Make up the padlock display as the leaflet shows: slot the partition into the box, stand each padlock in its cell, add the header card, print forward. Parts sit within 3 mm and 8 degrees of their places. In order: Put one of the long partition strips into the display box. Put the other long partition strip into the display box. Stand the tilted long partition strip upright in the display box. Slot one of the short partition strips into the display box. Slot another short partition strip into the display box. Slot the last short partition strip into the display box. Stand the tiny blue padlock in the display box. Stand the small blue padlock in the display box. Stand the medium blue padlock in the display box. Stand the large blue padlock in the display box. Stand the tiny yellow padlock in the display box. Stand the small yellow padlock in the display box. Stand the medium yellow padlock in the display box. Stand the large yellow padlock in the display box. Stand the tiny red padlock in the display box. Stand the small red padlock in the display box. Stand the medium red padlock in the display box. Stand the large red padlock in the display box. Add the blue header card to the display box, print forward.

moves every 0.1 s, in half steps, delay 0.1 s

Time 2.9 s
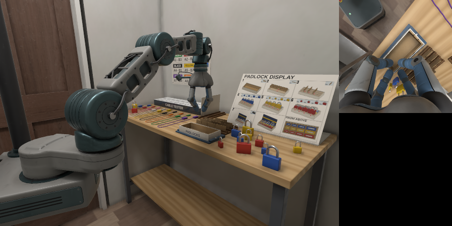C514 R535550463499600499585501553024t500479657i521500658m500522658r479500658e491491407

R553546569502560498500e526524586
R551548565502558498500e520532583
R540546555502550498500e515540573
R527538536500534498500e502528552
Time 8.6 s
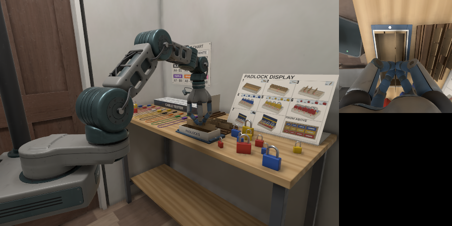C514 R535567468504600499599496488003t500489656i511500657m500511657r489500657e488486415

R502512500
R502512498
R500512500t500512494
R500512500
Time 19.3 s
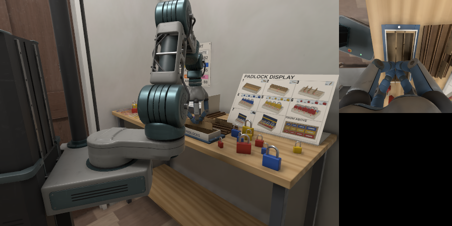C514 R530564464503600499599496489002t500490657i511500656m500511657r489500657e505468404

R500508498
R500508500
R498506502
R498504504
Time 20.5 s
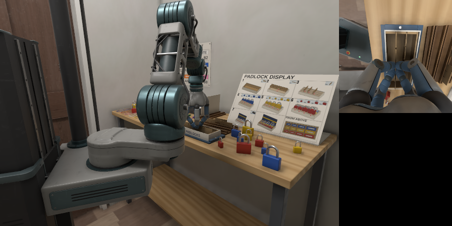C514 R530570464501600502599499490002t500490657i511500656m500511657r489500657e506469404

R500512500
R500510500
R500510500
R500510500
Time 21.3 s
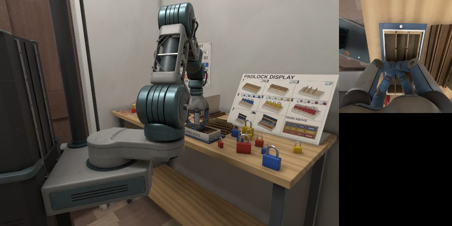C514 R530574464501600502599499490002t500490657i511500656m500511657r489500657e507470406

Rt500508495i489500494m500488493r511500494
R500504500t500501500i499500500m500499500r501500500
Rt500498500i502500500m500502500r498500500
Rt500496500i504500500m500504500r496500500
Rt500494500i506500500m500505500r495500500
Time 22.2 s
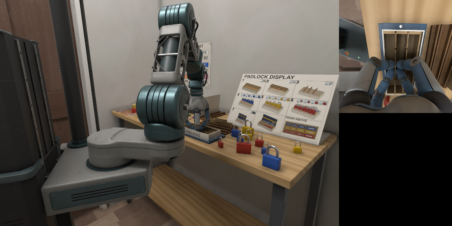C514 R530575464501600502599499490011t500485656i516500656m500514656r484500655e507470406

Rt500497501i501500500m500502500r498500501
R500496498t500504498i492500496m500491496r508500496
R500482498t500511494i482500490m500481490r518500490
R500458500t500516491i476500485m500476485r524500485
R500432502t500511494i482500489m500481488r519500488
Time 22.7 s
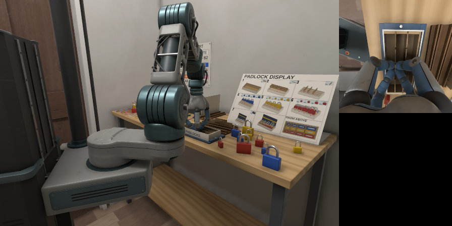C514 R530573464501600502599499490005t500487654i512500653m500511654r487500654e507470406

R500432500t500508496i484500490m500483490r517500490
R500462500i486500492m500484491r515500492
Rt500507497i487500492m500485491r514500492
Rt500506497i488500493m500486492r513500492
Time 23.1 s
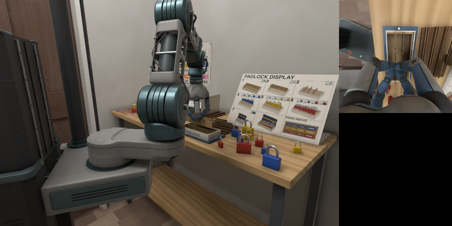C514 R530561464501600503599499490003t500488653i511500653m500510654r488500654e505467401

Rt500505498i489500494m500488493r512500494
Rt500502499i496500498m500491495r508500496
Rt500486505i509500505m500510505r481500508
Rt500453510i567500509m500532510r438500509
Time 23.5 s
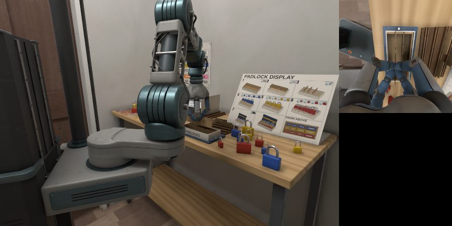C514 R530561464501600502599499490004t500487654i512500654m500511654r488500654e505467401

Rt500431506i593500497m500573506r401500492
Rt500444500i596500479m500562503r414500483
Rt500468495m500551494r447500479
Rt500482495m500527493
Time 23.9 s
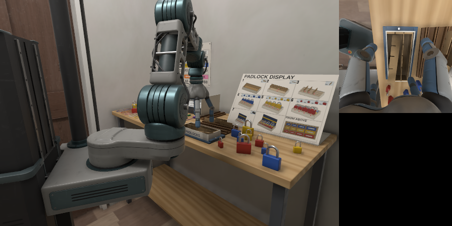C514 R530561464501600502599499490135t500420662i605500652m500573663r396500652e505467401

Ri511500491r486500489
Rt500494498i505500496
Rt500500498m500500499
Rt500517505m500485505
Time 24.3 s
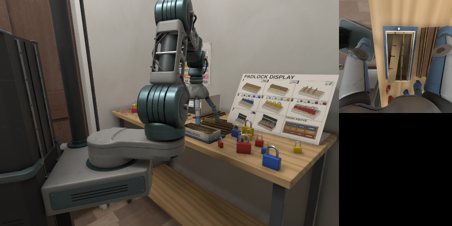C514 R530561464501600502599499490160t500407658i623500639m500593658r378500640e505467401

Rt500526507m500485505
Rt500526505m500485504
Rt500527502m500485503
Rt500527500m500485503
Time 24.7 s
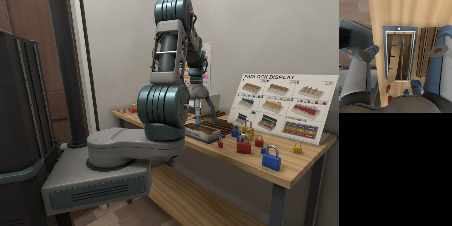C514 R530561464501600502599499490124t500434664i624500638m500577662r377500639e505467401

Rt500526498m500485502
Rt500526495m500485501
Rt500523495m500485501
Rt500518495m500485500
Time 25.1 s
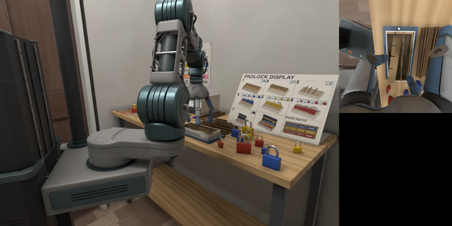C514 R530561464501600502599499490073t500468661i624500638m500560665r377500639e505467401

Rm500485499
Rm500485499
Rt500502500m500485498
Rm500494498
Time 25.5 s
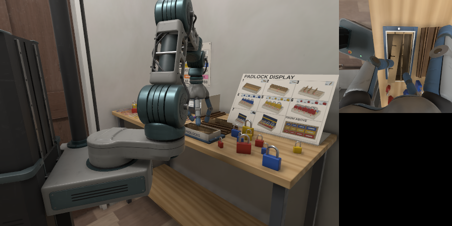C514 R530561464501600502599499490042t500481657i624500638m500542664r377500639e505467401

Rm500485497
Rm500486496
Rm500486496
Rm500489496
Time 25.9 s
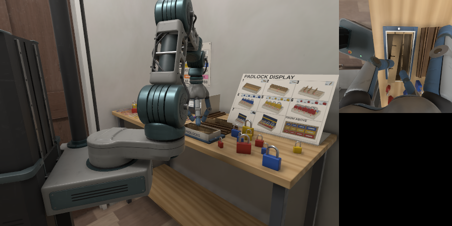C514 R530561464501600502599499490025t500482658i624500638m500527661r377500639e505467401

hold
hold
hold
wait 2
R509500515498490500500t500502499m500496498
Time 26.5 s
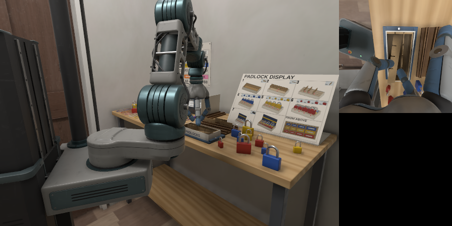C514 R530561464501600502599499490017t500482658i624500638m500518658r377500639e505467401

R522502535496478500500t500507497i498500502m500489495r503500503
R536506558494466500500t500503499i499500500m500495498r499500500
R543508571492458501500t500507497i498500502m500489495r504500504
R547508579492454499500t500497501i501500499m500505502r498500498
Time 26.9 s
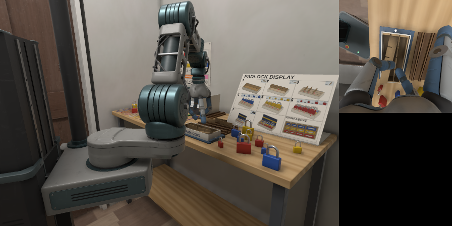C514 R535562471500600500600500505006t500487656i623500639m500511655r378500640e508470409

R550508583492452497500t500502499i499500500m500498499r500500499
R550506583492450497500t500496503i502500498m500507504r497500497
R548506583492450497500t500498502
R545508577494454494500r499500499
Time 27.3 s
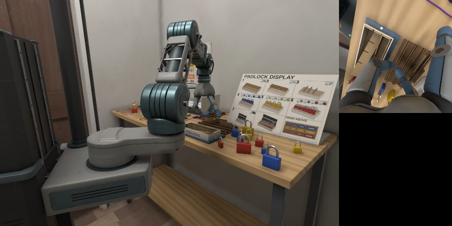C514 R545563488502600494592501539005t500487656i622500639m500511655r377500639e514479429

R539512566496460494500m500502501
R525518542498472494500
R514522523498484494500
R505514508
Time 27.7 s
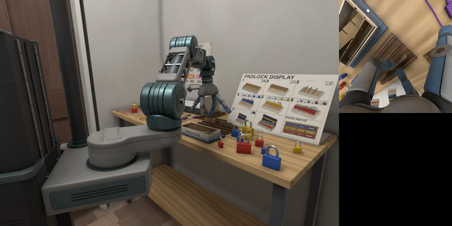C514 R553566501506599491577501564011t500485658i624500638m500515657r376500638e515487446

R500504502500498498500
hold
hold
R502508498
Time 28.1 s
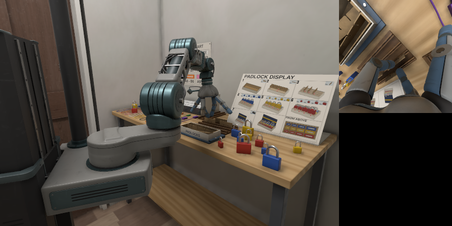C514 R554568502508599490575501566011t500485658i624500638m500515657r376500638e515488448

R502516498502502500500
R502522498
R500522500
R502516500
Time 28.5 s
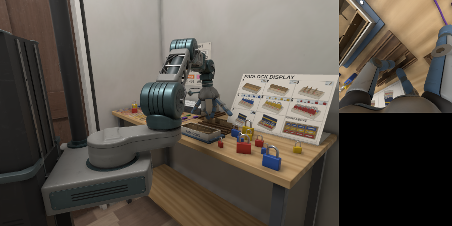C514 R554570502508599491575500566011t500485658i624500638m500515657r376500638e516489447

R502510500
hold
R500502500
hold
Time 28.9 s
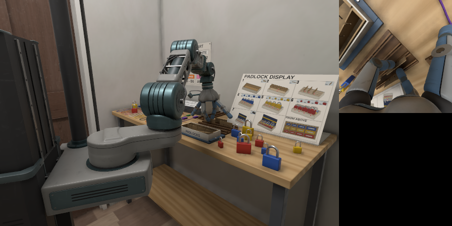C514 R554573502508599491575500566011t500485658i624500638m500515657r376500638e516490447

hold
Rt500505500m500495500
hold
Rt500505500m500495500
Rt500505500m500495500
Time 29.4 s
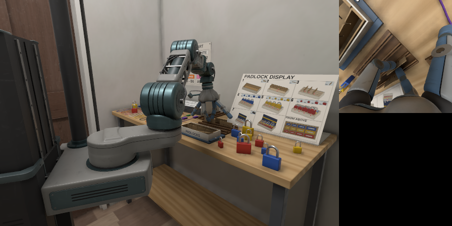C514 R554573502508599491575500566004t500489658i624500638m500512658r376500638e516490447

R498496500500498500500t500505500m500495500
R498480498500492498500t500504498i499500501m500494497
R496464496500484498500t500512491i495500505m500481487r503500503
R483456487500466498500t500520486i493500506m500470477r506500505
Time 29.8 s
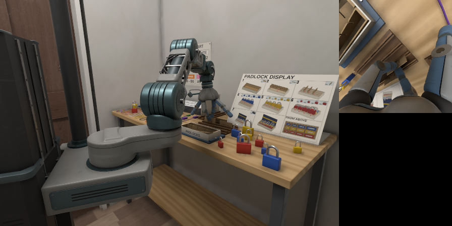C514 R554572502509599491574500567000t500492658i624500638m500510658r376500638e516489447

R470460476498448498500t500521485i493500506m500468475r507500506
R462470467498440496500i493500505r507500505
R457480463498440496500t500521486i493500505r507500505e474466438
R453488459500440498500i493500505r507500505e477468433
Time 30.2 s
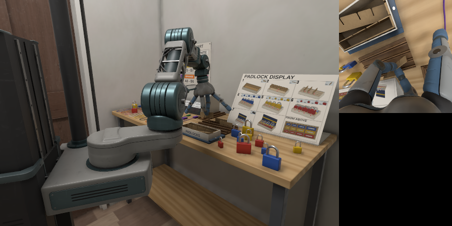C514 R548563497514599495542498591000t500493656i616500645m500507656r384500644e511481439

R453492457500440498500i493500505r507500505
R453496459500440498500i493500505r507500505
R453498461500440498500i493500504r507500504
R455498459500440498500i494500504r507500504
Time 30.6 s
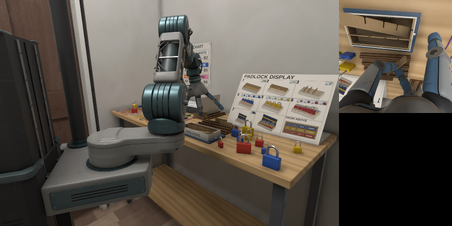C514 R538562488517599502499498600000t500493656i607500651m500507656r392500650e506474425

R453498459502440498500i495500503r508500504
R453498459502440500500
R457500459502442500500i499500500r506500503
R468512470500452500500
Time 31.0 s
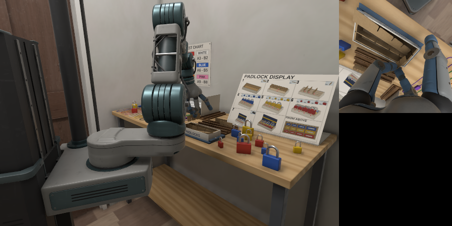C514 R528562480516598511455497589000t500493656i602500654m500507656r400500654e502468411

R479520481500466500500i499500500
R489516493i497500501
R498504496500496500500i496500502
hold
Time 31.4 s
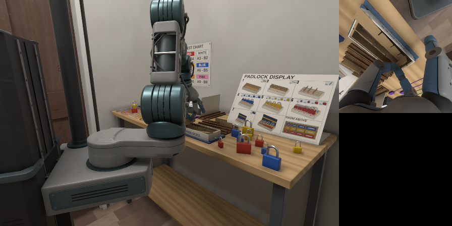C514 R524565476513598515438497578000t500493656i600500655m500507656r403500656e501467405

hold
hold
R500504502500500502500
R500508502502500502500
R502510502
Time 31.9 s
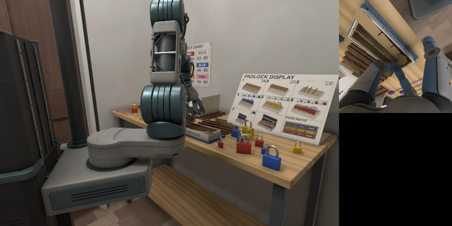C514 R524565476513598515437497578000t500493656i598500656m500507656r403500656e501467405

R502508500
R500508500
R500506500
R498504498
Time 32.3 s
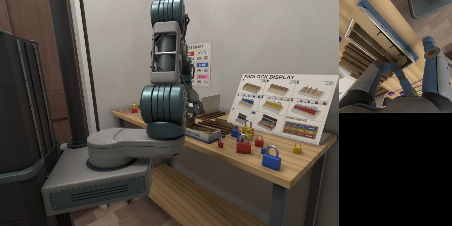C514 R524567477513598515437496578000t500493656i598500656m500507656r403500656e501467406

R498502498
R500504500498500502500
R502506500496500506500
R502508502494500506500
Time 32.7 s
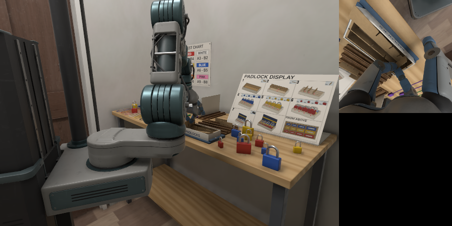C514 R524567476512598515437496578000t500493656i598500656m500507656r403500656e501467406

R502510502494500506500
R502512502496500506500
R502510502
R502510500
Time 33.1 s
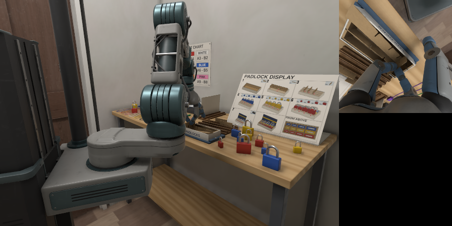C514 R524569477508599511438496578000t500493656i598500656m500507656r403500656e503469409

R500512500
R500512500
R500510500
R500510500
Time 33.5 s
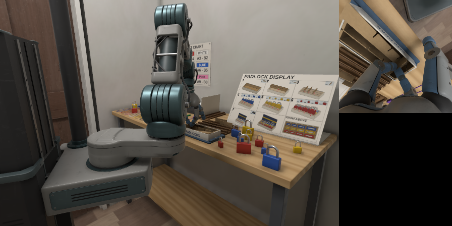C514 R524572477507599511438495578000t500493656i598500656m500507656r403500656e504469410

R500510500
R500512498
R500500500
hold
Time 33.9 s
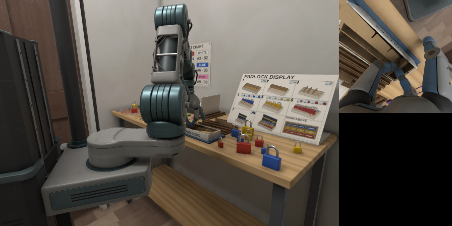C514 R524573477507599512438495578000t500493656i598500656m500507656r403500656e504469411

hold
hold
hold
hold
